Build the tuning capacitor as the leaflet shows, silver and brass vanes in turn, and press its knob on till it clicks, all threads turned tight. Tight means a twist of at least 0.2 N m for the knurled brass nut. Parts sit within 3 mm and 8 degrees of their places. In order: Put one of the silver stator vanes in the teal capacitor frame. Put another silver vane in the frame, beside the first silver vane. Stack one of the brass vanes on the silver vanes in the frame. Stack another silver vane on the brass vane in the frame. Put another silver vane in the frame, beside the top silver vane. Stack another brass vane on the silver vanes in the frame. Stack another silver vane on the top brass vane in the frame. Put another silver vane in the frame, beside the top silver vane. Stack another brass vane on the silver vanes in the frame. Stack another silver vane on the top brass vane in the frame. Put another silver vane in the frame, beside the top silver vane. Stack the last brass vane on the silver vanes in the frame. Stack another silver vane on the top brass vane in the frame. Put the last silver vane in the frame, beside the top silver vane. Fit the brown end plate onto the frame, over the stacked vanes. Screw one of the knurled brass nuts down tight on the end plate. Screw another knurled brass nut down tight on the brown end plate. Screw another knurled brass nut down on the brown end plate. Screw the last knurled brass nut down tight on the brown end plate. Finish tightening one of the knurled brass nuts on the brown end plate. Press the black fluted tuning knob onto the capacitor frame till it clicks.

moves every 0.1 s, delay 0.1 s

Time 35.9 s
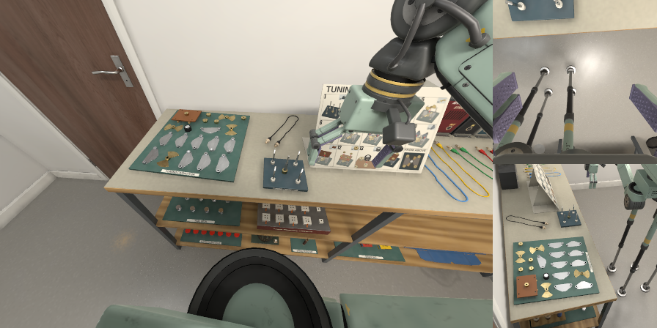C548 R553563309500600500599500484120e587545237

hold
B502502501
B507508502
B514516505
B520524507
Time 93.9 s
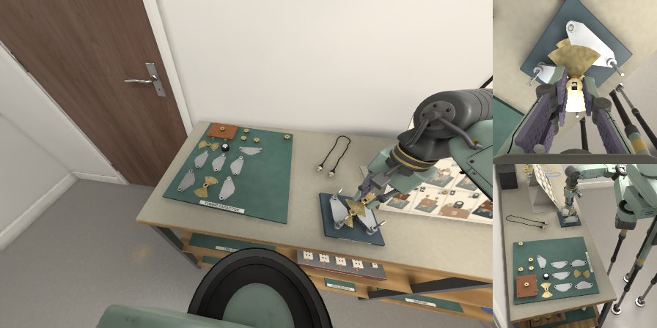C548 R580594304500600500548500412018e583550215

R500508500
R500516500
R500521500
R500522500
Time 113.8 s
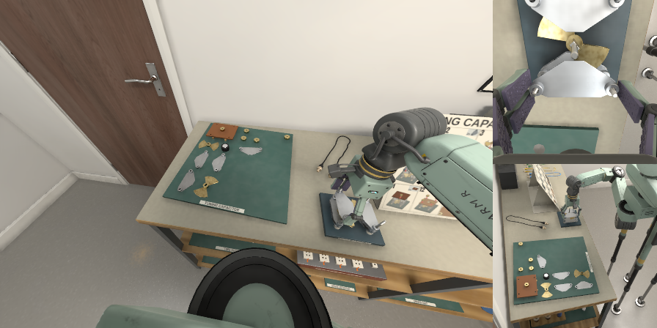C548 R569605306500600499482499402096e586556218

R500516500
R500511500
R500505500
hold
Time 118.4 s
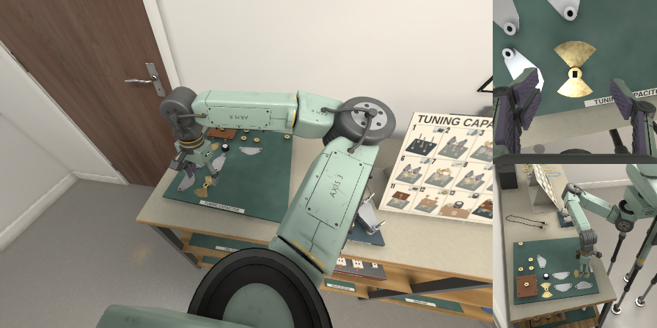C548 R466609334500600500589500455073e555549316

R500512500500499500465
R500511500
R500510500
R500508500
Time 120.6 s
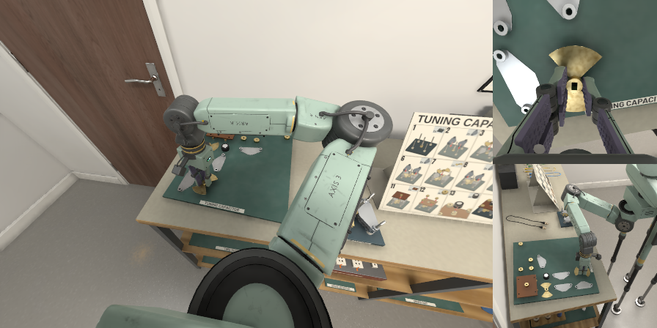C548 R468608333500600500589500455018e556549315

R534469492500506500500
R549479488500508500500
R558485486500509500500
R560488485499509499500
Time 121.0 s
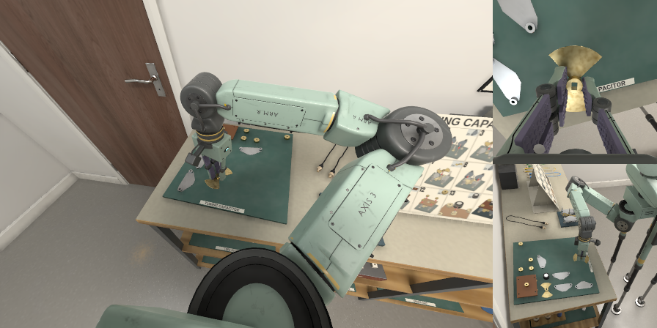C548 R486597329499600501584501445018e572547298

R561488485499509499500
R560488485499509499500
R559489485499508499500e526499435
R561488485499509499500e520494430
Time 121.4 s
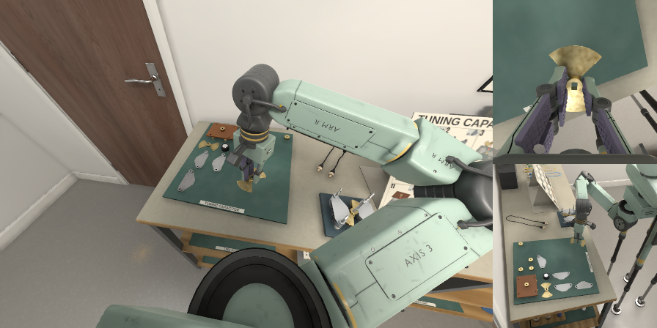C548 R513592322499600501576501435018e586551272

R561488485499509499500e512491429
R560489486499509500500e506495435
R561490485499509500500e500493435
R559492485500508499500e496495444
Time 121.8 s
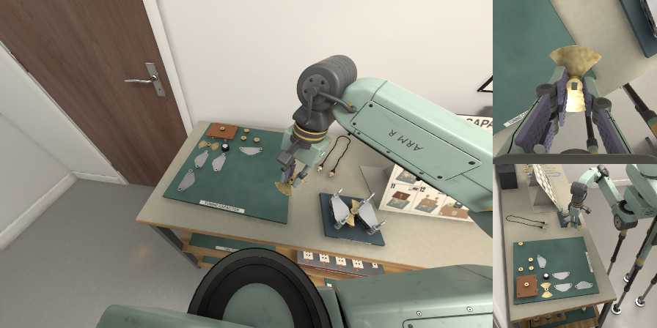C548 R539587315499600500566501425018e589548243

R559495485500508499500e494498451
R558498486500508499500e491496457
R554499487500508499500e492499466
R548500488500507499500e494503475
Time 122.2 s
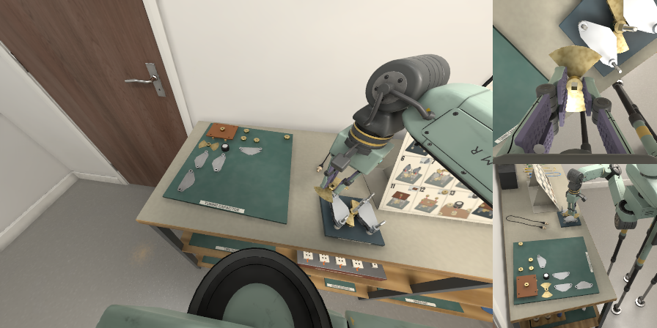C548 R563585308499600500557501418018e586548224

R541502490500506499500e491494479
R534503492500505499500e491491483
R524507494e496499490
R516513497
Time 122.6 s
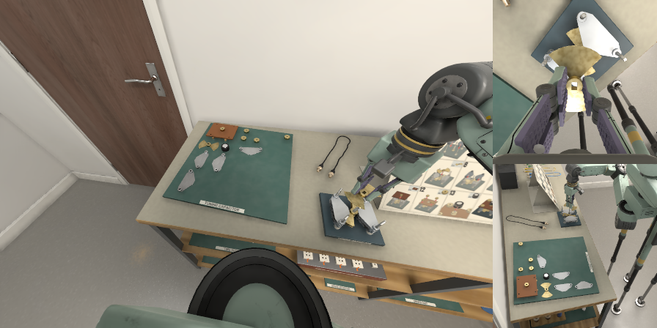C548 R578587304500600500551500414018e583547217

R509513499
R503510499
R500505500
R500502500
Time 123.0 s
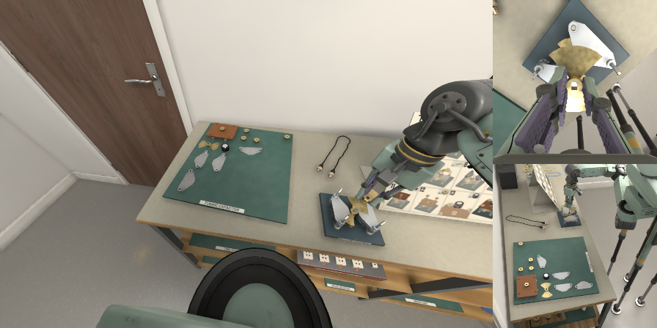C548 R580591304500600500551500414018e583549216

hold
hold
R500503500
R500505500
R500506500
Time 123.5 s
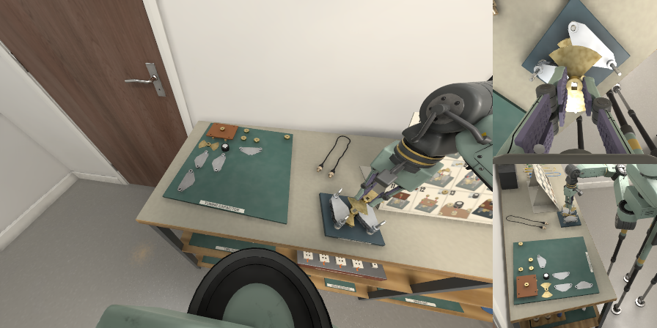C548 R580592304500600500551500414018e583550215

R500506500
hold
R500501500
hold
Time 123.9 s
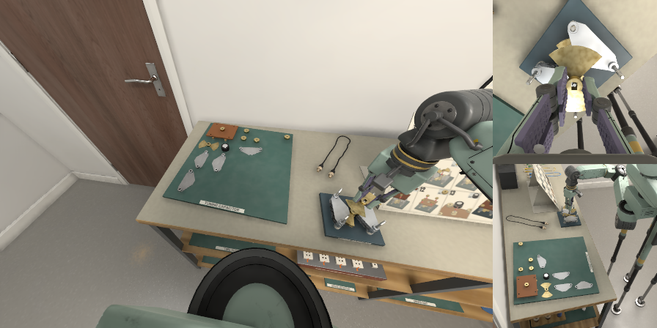C548 R580594304500600500551500414018e584551215

hold
R500509500
R500519500
R500523500
R500522500
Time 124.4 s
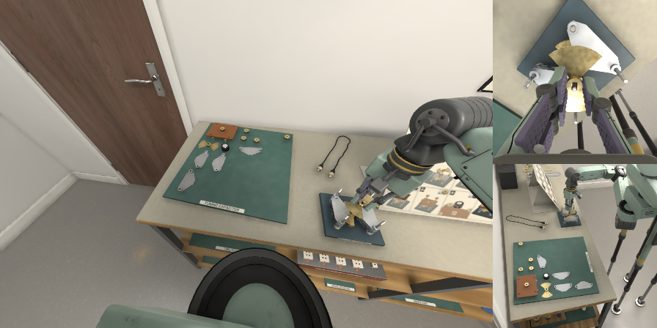C548 R580599304500600500551500414018e584554215

R500518500
R500513499
R500506500
hold
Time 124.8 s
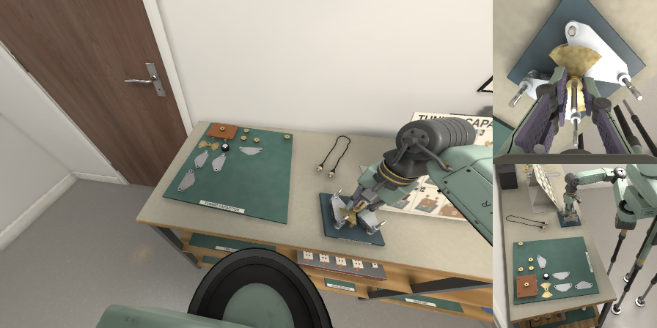C548 R580606304500600500551500414018e585557214

hold
R500501500500500500510
hold
hold
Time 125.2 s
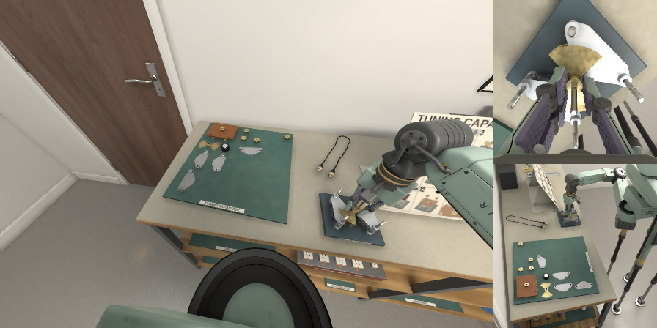C548 R580606304500600500551500414021e585557214

hold
hold
hold
R500489500500500500540
R500476500500500500540
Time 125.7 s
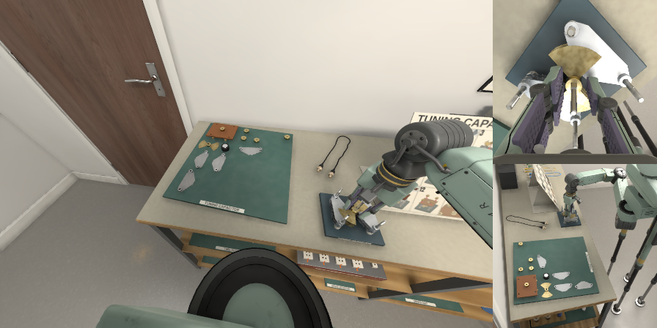C548 R580606304500600500551500414028e585556214

R500465501500502500540
R496462504499505500540e495475508
R483467517499516500540e495466519
R469478531500528500540e498468532
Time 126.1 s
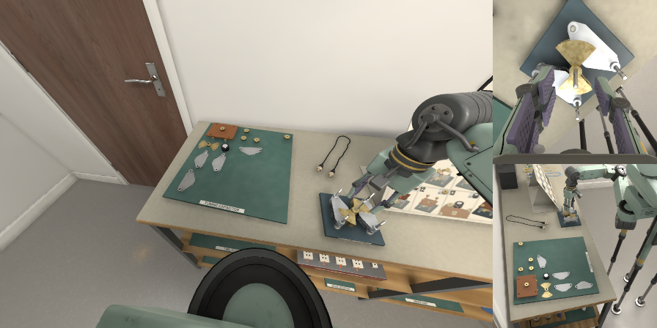C548 R579591305500600500546500411057e583546219

R460490541500534500540e505482545
R458499544500534500538e510498553
R457504545500535501500e508500557
R458508544501535500500e503499555
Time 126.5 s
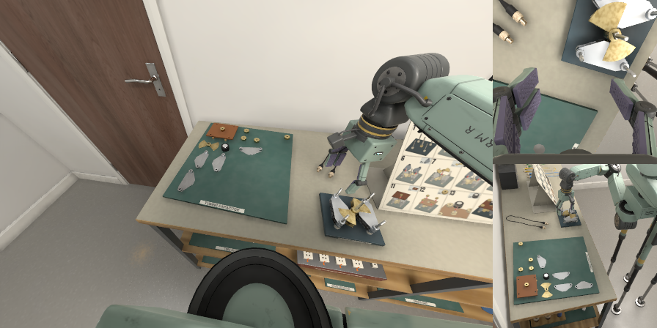C548 R562587323500600499498499400092e586541241

R456511544501535500500e500503558
R457513543501534500500e496505558
R458515544501535500500e493509558
R458515544501535500500e488507557
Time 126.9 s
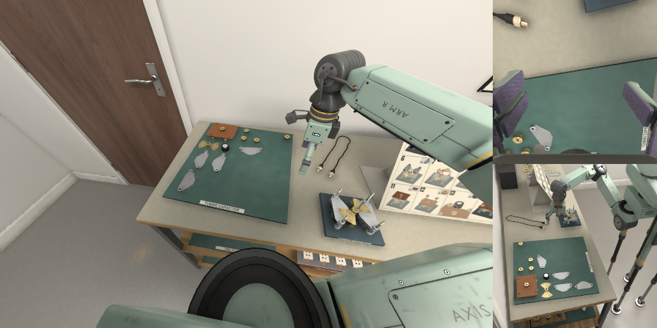C548 R543592343500600499448500415108e584542267

R458516543501534501500e485511556
R458516543501535500500e480508554
R461515541501533500500e475500547
R463513539502530500500e475504543
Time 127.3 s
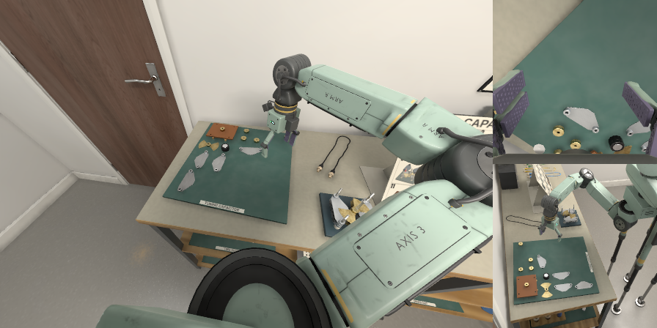C548 R525599361500600499412499453108e575544291

R467513535502527500500e478513539
R472514530501524500500e479512532
R477514525501521500500
R482514519501517500500
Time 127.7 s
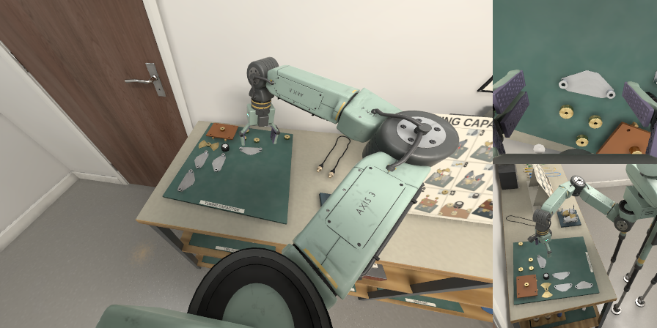C548 R511604376500600499400500490108e565548306

R489516513501511500500
R494516507501506500500
R498509502
R500503500
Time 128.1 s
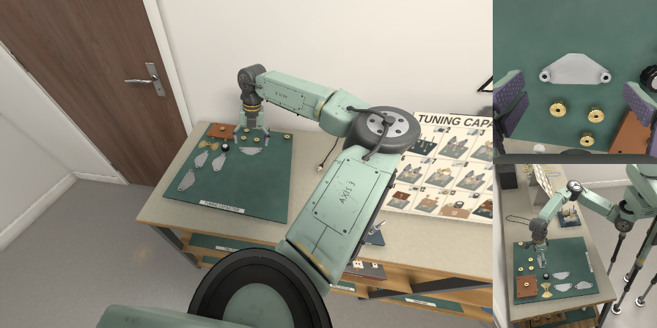C548 R507611381500600500400500506108e563550310

hold
hold
R500509501
R501518501
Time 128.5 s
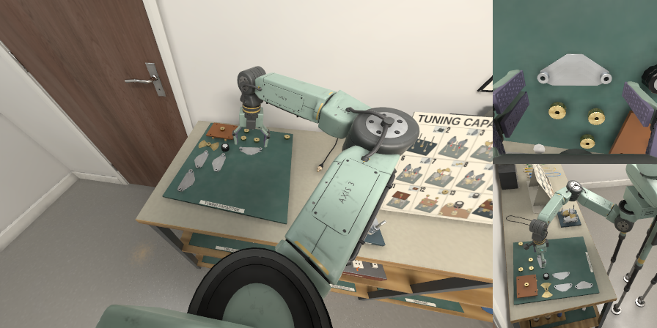C548 R507611381500600500400500505108e563551310

R501519500
R500515499
R500508500
hold
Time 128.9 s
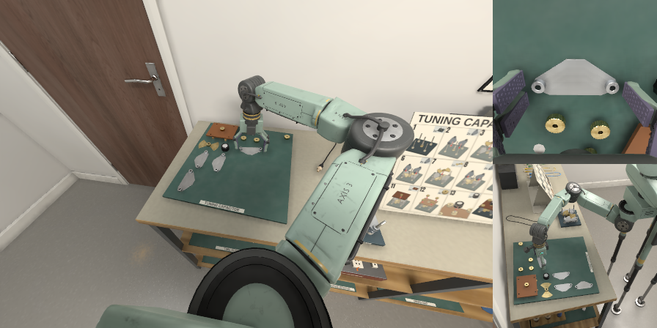C548 R507619381500600500400500505108e564554311

R500500500
hold
R500500500500500500480
hold
hold
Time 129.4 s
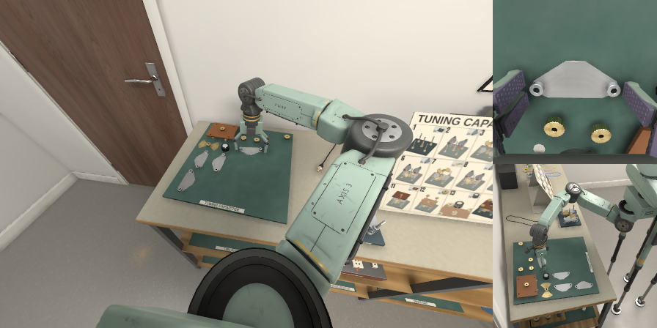C548 R507619381500600500400500505105e564554311

hold
hold
hold
hold
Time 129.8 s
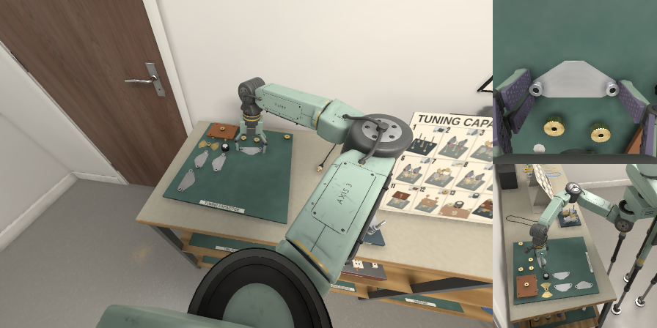C548 R507619381500600500400500505097e564554311

hold
R500489500
R501476499500499500500
R506464493500494500500
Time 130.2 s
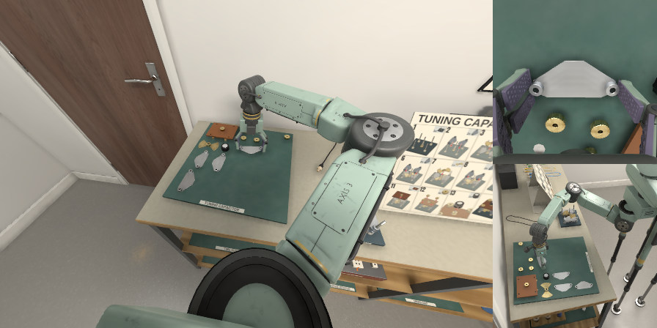C548 R508614381500600500400500505096e563551310

R513462484500487500500
R525469471500480500500
R535478459499475500500
R541484452499473500500
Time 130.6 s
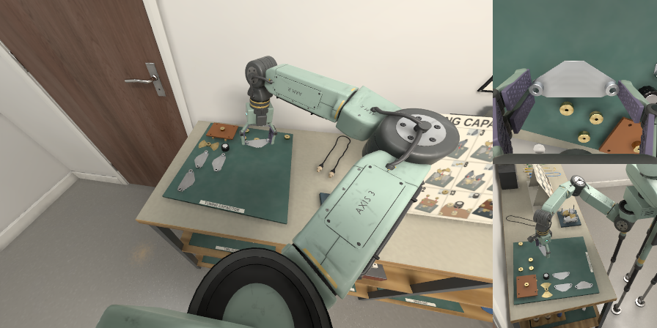C548 R517600369500600501403501477096e572546297

R542486451499473500500
R542486451498473500500
R542486451498472500500
R541489451498472500500
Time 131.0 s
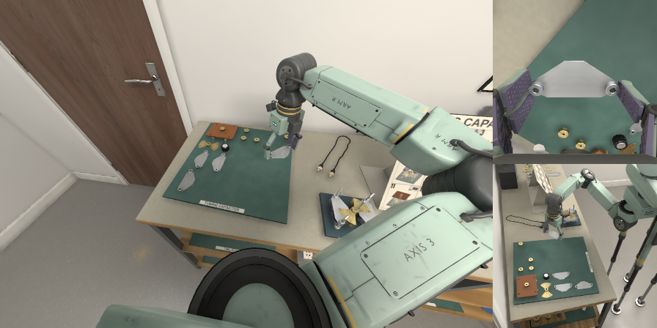C548 R535594348500600501420501440096e585549273

R542490450499473500500e516506440
R543493450499473500500e510500435
R541495451499474500500e504499436
R537498456499476500500e499499440
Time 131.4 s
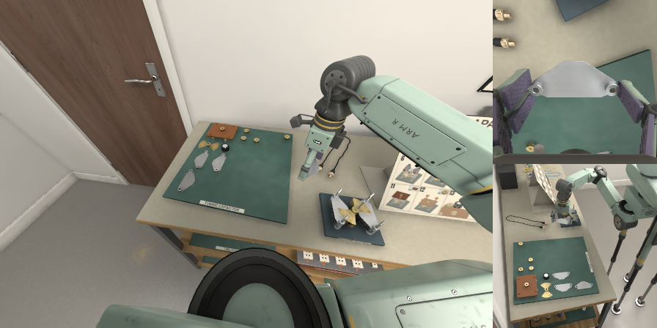C548 R553591326500600501451501413096e590551245

R534500461499478500500e494497447
R529501466499481500500e491494454
R526503470499484499500e491498461
R519508477499491499500
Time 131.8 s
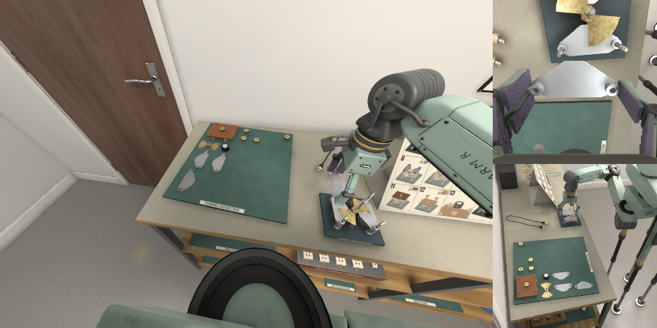C548 R566591310500600501478500402096e586550224

R513512485499497500500
R507513493
R502511497
R500506499
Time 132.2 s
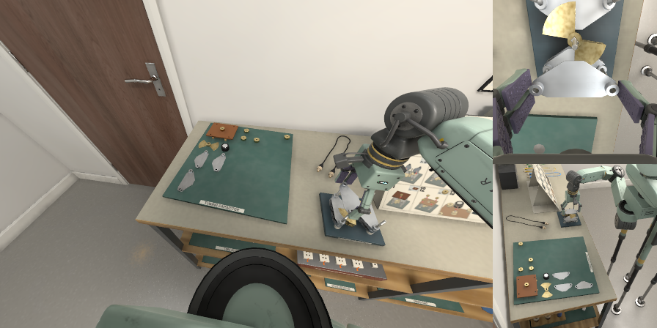C548 R569596306500600500481500402096e586554219

hold
R500500501
hold
hold
R500502500
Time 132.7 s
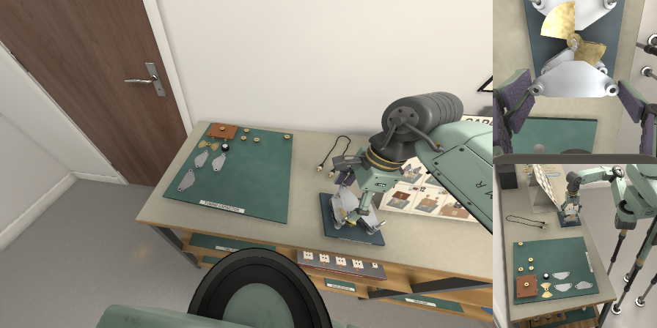C548 R569596306500600500481500402096e586554219

R500505500
R500506500
R500506500
hold
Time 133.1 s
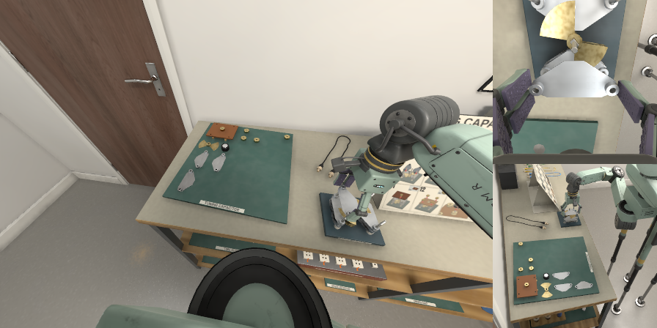C548 R569598306500600500481500402096e586555219

hold
R500500500
hold
R500501500
R500507500
R500513500
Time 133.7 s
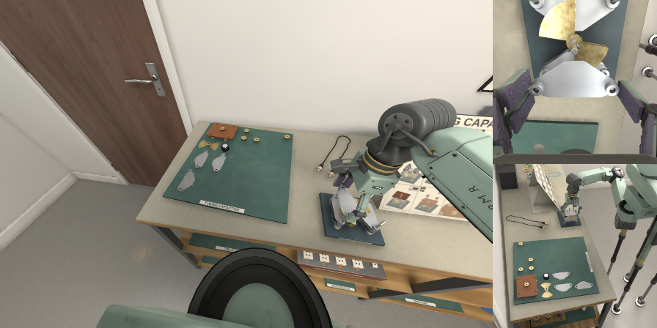C548 R569599306500600500481500402096e587556219

R500515500
R500515500
R500512500
R500508500
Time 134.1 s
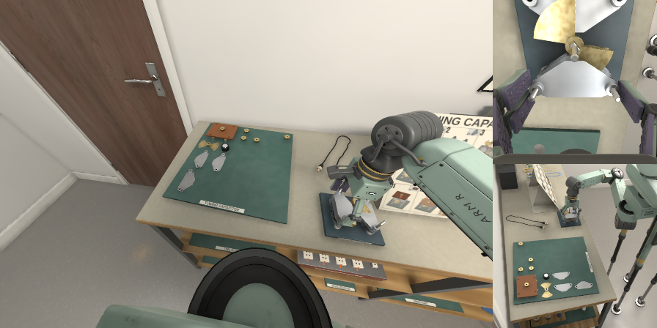C548 R569606306500600500481500402096e587559219

R500504500
hold
R500500500
hold
R500500500500499500511
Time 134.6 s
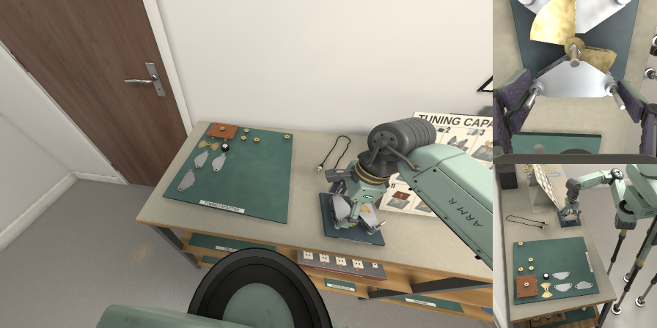C548 R569608306500600500481500402096e587560219

hold
R500500500500500500500
hold
hold
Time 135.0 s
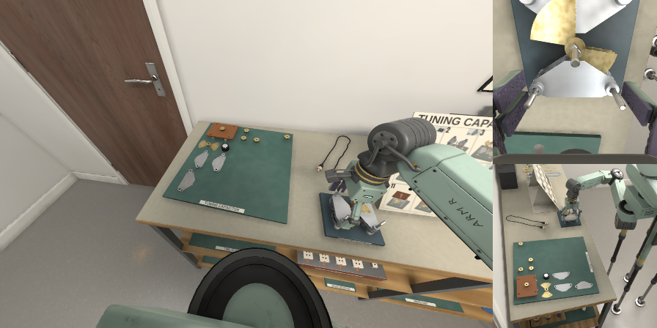C548 R569608306500600500481500402108e587560219

hold
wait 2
R500489500
R500476500
R498466501
